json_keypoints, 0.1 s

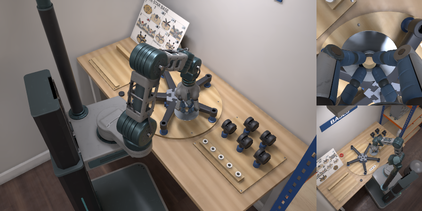R 406 -18 120, 1 0 -100, -31 95 0, 22, tips 0 -21 154, 21 0 155, 0 20 155, -20 0 155. Base. Camera -83 -820 1130, 27 63 -73, 91 -41 -1
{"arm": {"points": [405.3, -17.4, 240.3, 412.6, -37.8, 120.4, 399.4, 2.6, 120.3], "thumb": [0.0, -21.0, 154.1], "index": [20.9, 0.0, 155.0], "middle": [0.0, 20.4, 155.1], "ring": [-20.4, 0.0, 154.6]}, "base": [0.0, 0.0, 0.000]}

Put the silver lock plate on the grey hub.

{"arm": {"points": [417.2, 50.1, 253.3, 422.1, 37.5, 133.2, 413.5, 63.7, 133.3], "thumb": [0.0, 4.0, 138.1], "index": [-20.0, 0.0, 123.8], "middle": [0.0, -20.5, 122.9], "ring": [19.5, 0.0, 123.6]}}
